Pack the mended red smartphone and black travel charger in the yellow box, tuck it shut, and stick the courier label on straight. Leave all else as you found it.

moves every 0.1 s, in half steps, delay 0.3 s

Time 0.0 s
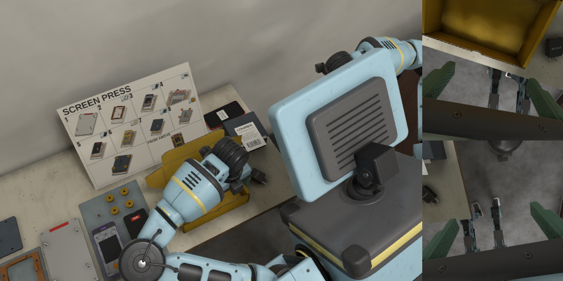C558 R582743419500600500583500555110e655702441 L509757363500600500584500555110e460713305

hold
B500502501
B499507502
B499513504
B498519506
B498525509
B497529510
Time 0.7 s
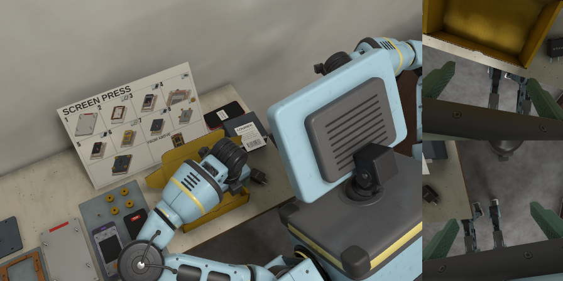C558 R580743417500600500583500556110e652702439 L507757361499600500583501555110e458713302

B497532511
B496534511
B496535512
B497534512
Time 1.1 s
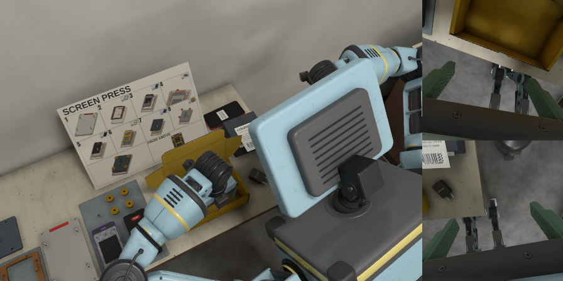C558 R567743408500600500581500558110e639702433 L496757350500600500582500558110e449713290

B497531511
B497528509
B498523508
B499518506
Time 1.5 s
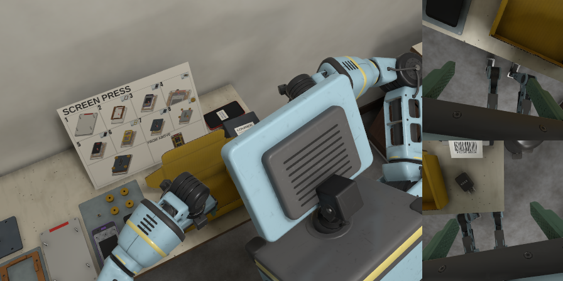C558 R552743397500600500579500561110e623702425 L483757337500600500579500561110e439713275

B499512504
hold
hold
hold
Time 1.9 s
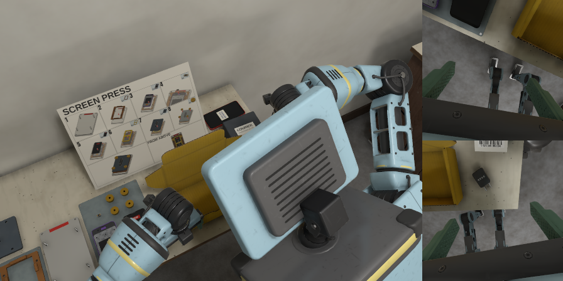C558 R544743391500600500578500562110e614701420 L476757329500600500578500562110e433713267

hold
hold
hold
hold
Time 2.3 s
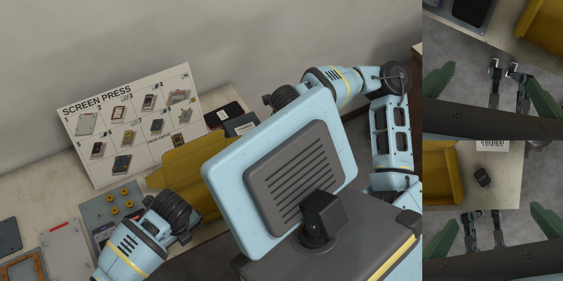C558 R544743391500600500578500562110e615702420 L477757329500600500578500562110e433713267

R497514501502496501460
R495530502501492503460
R489550502503486503460
R481566504505480504469
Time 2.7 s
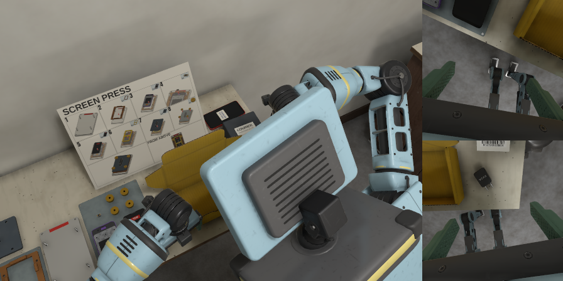C558 R544744391500600501577500563103e614702420 L476757329500600500578500562110e433713267

R474578505504478506500
R473582505504476506500e485534511
R477582504504476506500
R481574504506478507500
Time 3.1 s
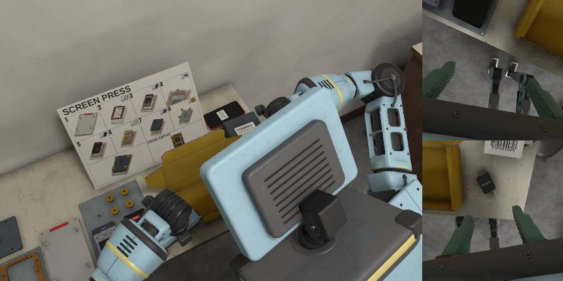C558 R540758392496600503568501573058e612709422 L476757329500600500578500562110e433713267

R489556502505482504500
R494536500503488503500
R497518501
hold
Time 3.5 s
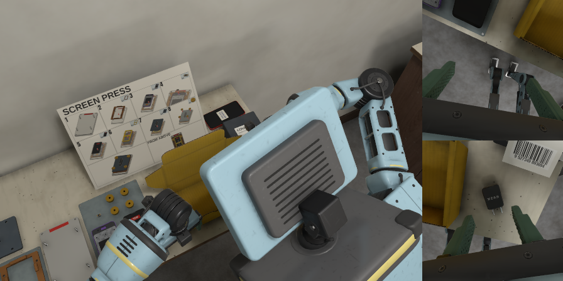C558 R536774393492600505555500583058e609716424 L476757329500600500578500562110e433713267

hold
R500500500
R500502500
R499510502
R499520504
R497534507
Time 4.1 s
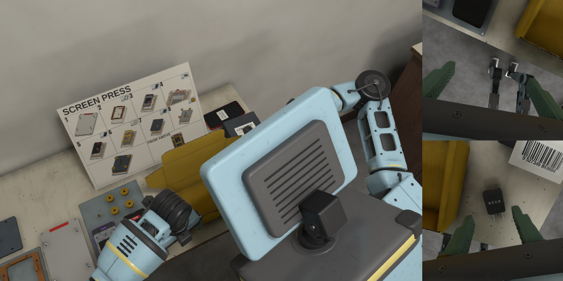C558 R535776393491599506553500585058e609718425 L476757329500600500578500562110e433713267

R495542509
R495540509
R496536505500498500500e497510501
R497530503e497508501
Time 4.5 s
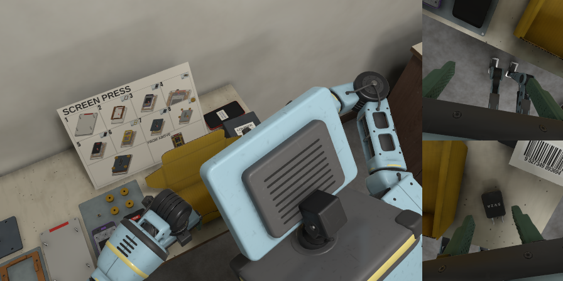C558 R535782394491599506554500584058e608722425 L476757329500600500578500562110e433713267

R497522501
R499516502
R500510500
R500506500
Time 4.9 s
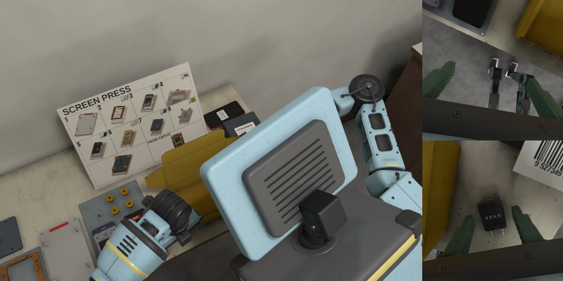C558 R534789395491599506553500585058e608724426 L476757329500600500578500562110e433713267

hold
hold
hold
R500500500500500500466
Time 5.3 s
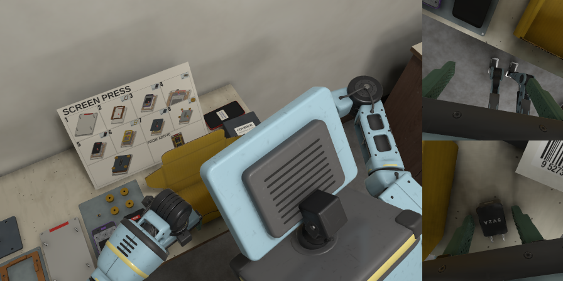C558 R534791395491599506553500585058e607725426 L476757329500600500578500562110e433713267

hold
hold
hold
hold
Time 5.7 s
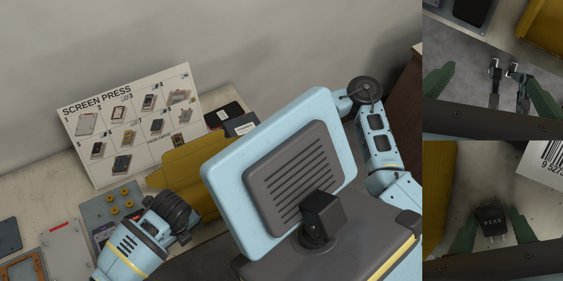C558 R534791395491599506553500585036e607725426 L476757329500600500578500562110e433713267

hold
R500496500
R500490500
R499472497500504500500
R498448493500510500500
R489426489500520500500
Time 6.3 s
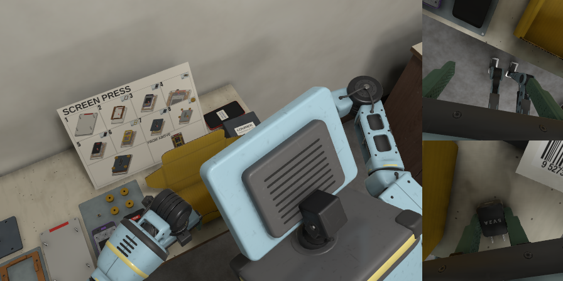C558 R534790395491599506553500585035e608725426 L476757329500600500578500562110e433713267

R475418482500530500500e470450489
R452428475500536500500e444448483
R432448472500538500500e419458476
R419472467500538500500e406472471
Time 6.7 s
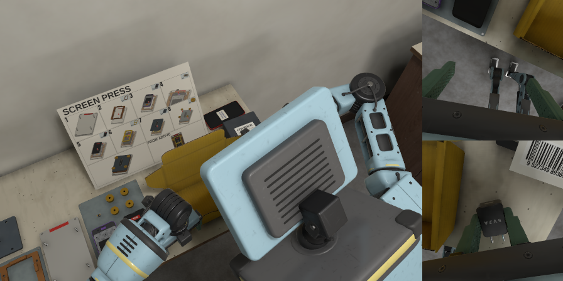C558 R532778393492599507562500578035e604717424 L476757329500600500578500562110e433713267

R412492460500536500500e401486467
R423502462500530500500e414494467
R445506470499520502500e441500475
R468506483499512502500e469500486
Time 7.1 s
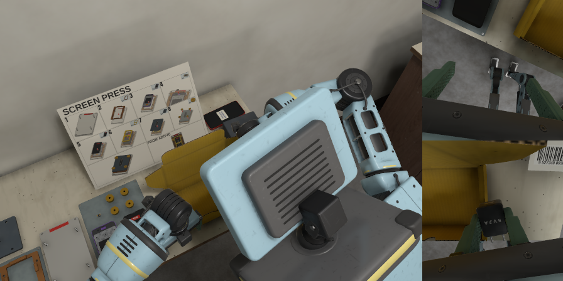C558 R517768387494599509582500558035e585710418 L476757329500600500578501562110e433713267

R488502493
hold
hold
hold
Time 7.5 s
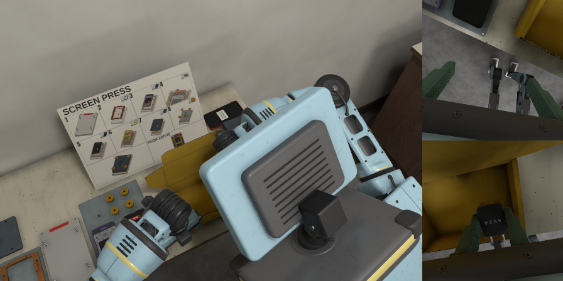C558 R506769381495599509589500546035e576710414 L476757329500600500578500562110e433713267

R501508503
R502520505
R503534508
R505544510
